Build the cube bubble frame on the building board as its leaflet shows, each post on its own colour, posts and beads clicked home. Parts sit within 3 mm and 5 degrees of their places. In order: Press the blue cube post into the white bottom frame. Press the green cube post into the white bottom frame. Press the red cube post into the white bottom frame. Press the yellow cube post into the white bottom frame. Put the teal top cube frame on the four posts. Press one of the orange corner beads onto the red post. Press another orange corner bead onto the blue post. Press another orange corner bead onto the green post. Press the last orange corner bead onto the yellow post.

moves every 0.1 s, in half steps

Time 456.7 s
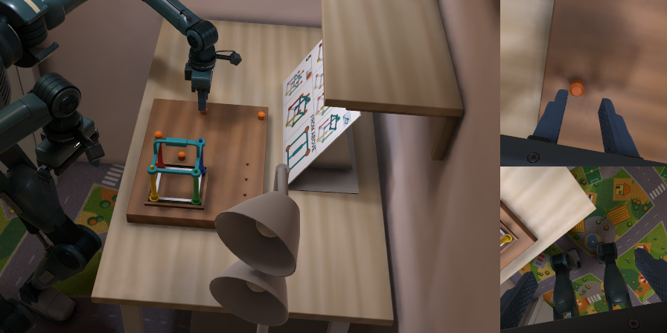C547 R428744458500600500453500412110e373699407 L482802586501600499495500400036e423729630

hold
hold
hold
L498516499
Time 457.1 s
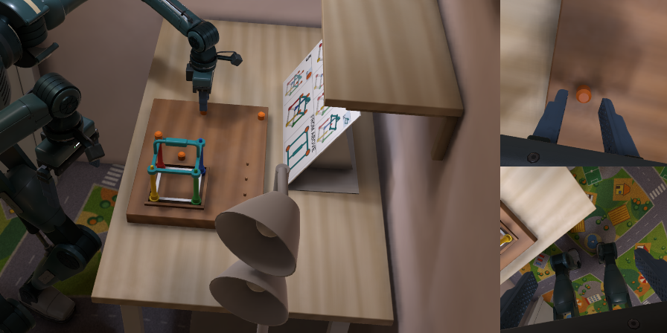C547 R428744458500600500453500412110e373699407 L483803588502600500495500400036e422729630

L496530499500500502494
L496534499
L500526500
L500514500
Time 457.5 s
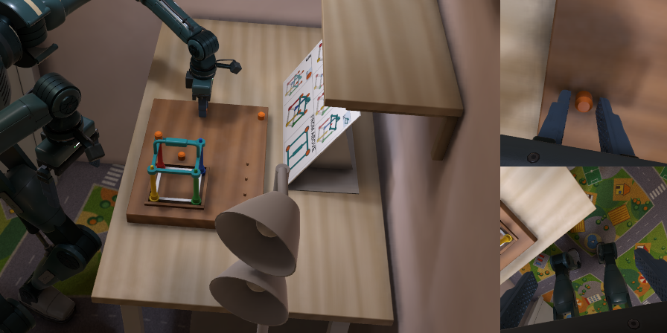C547 R428744458500600500453500412110e373699407 L482809588501600500495500400030e424729629

hold
hold
L500500500500500500470
hold
hold
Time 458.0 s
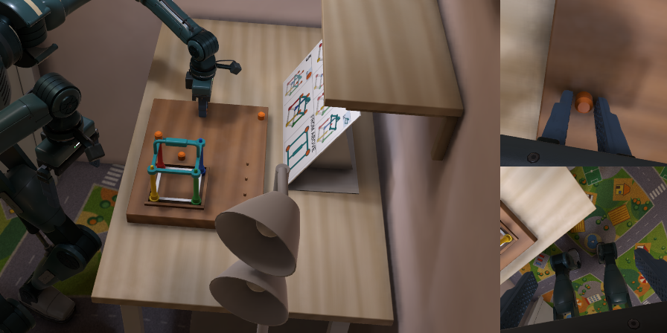C547 R428744458500600500453500412110e373699407 L482810588501600500495500400022e424730629

hold
hold
hold
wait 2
L500480500
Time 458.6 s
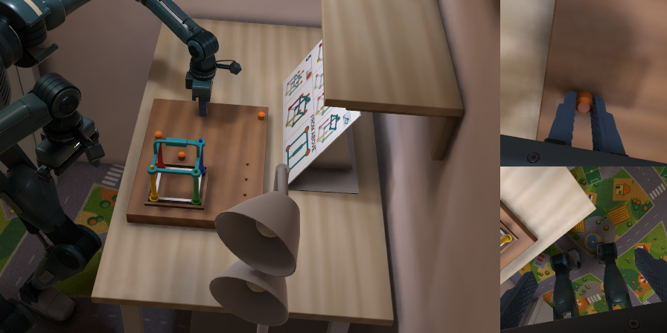C547 R428744458500600500453500412110e373699407 L482809588501600500495500400018e424730629

L501460496
L501444479
L502440458
L500440436
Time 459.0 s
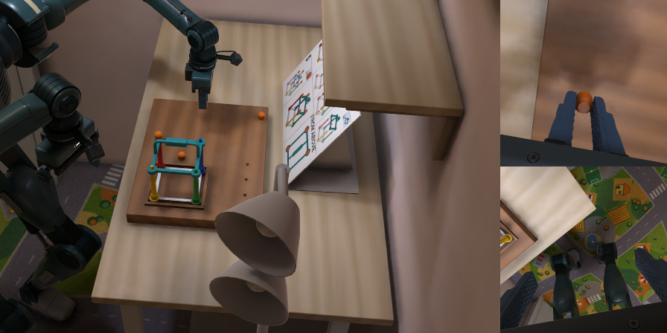C547 R428744458500600500453500412110e373699407 L482797582501600500495500400018e424729629

Re500498500 L500444421e538482472
L501448415e544476464
L502450413
L499456409
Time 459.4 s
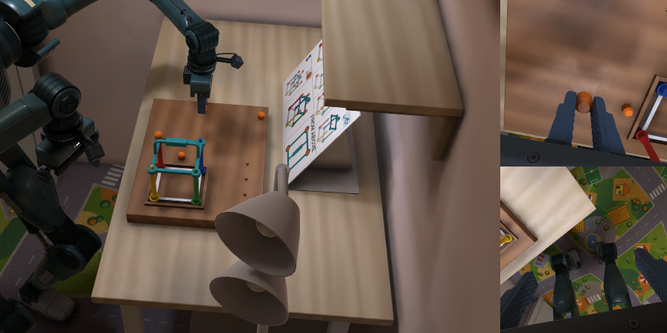C547 R428744458500600500453500412110e373699407 L482787564501600500495500400018e433725622

L501458407
L501460407
L501464407e546470437
L501470409e543470433
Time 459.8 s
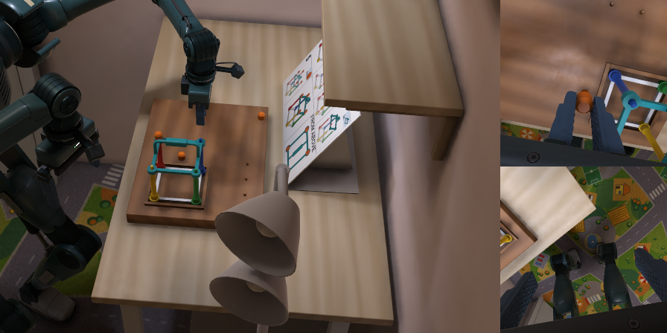C547 R428744458500600500453500412110e373699407 L483778544501600500495500400018e444720610

L503478415e539482434
L500494436e528492449
L500510459
L499510480
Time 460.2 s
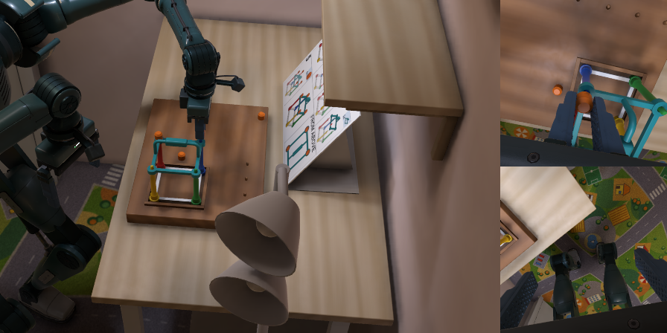C547 R428744458500600500453500412110e373699407 L483778532500600500495500400018e450717600

L500504494
hold
hold
hold
hold
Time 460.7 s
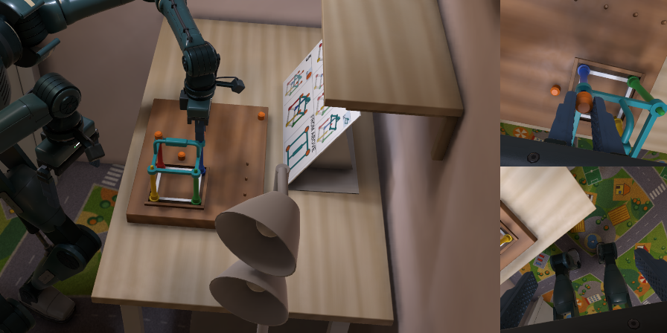C547 R428744458500600500453500412110e373699407 L483778531501600500495500400018e450717599

L498504500
L498508500
L498510500
L500510500
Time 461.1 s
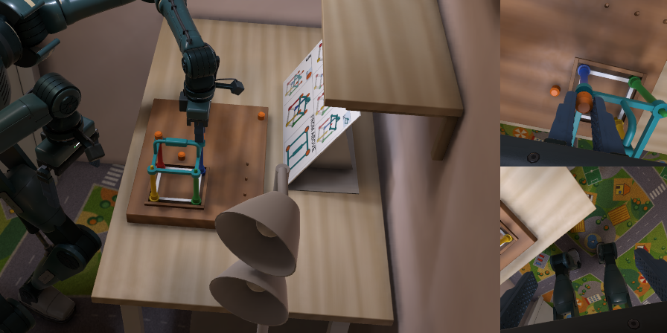C547 R428744458500600500453500412110e373699407 L483779531500600500495500400018e450718599

L500510500
L500510500
L500510500
L500510500
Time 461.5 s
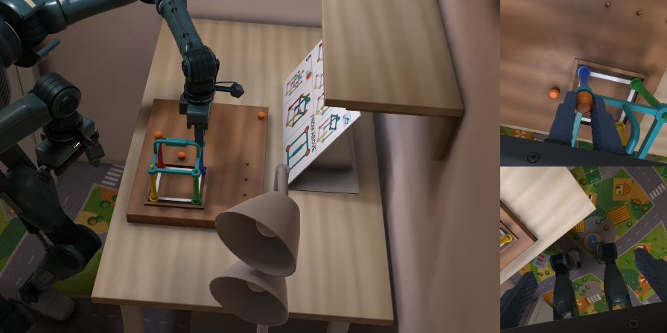C547 R428744458500600500453500412110e373699407 L483782531501600500495500400018e450718599

L500512500
L500514500
L500518500
L500522500
